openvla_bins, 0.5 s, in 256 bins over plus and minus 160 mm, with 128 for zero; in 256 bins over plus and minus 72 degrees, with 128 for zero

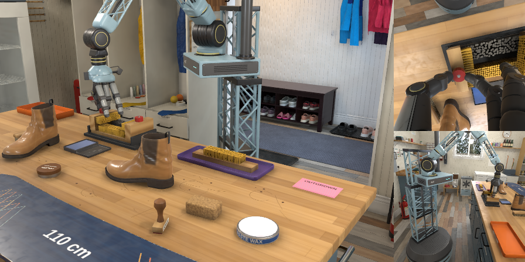R -389 -100 1669, 2 95 31, 61 23 -76, 24, tips 0 -26 175, 30 98 176, 0 21 177, -30 98 176. Base. Camera 530, -1 -95 -31

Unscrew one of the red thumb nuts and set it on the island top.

129 127 128 126 35 98 17 128 128 128 128 128 128 128 128 128 128 128 128 128 128 128
